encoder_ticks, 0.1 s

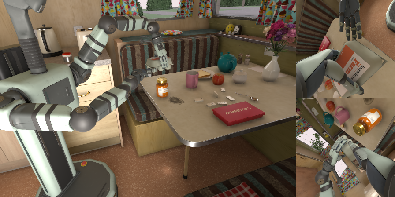R joints 83 -12 94 75 -6 0 82, 433 359 247, 6 69 72, 6 72 -69, 24, tips 46 87 63, 22 118 84, 4 129 85, -15 122 82. L joints 148 15 -59 71 -69 -49 -41, 451 491 193, -11 38 -92, -67 66 35, 81, tips 14 19 99, 18 -91 102, 4 -87 106, -10 -90 103. Torso joints 557. Camera 753 -512 507, -32 82 -47, 94 34 -5
2991,1911,3118,2896,1979,2051,2977,24,46,87,63,22,118,84,4,129,85,-15,122,82,3735,2218,1378,2855,1258,1493,1579,81,14,19,99,18,-91,102,4,-87,106,-10,-90,103,557

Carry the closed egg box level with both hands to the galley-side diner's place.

2988,1846,3112,2863,1970,2080,2968,22,46,87,63,23,121,81,5,125,89,-15,121,82,3750,2252,1335,2850,1245,1484,1534,81,10,9,102,19,-81,105,3,-76,106,-9,-81,104,557
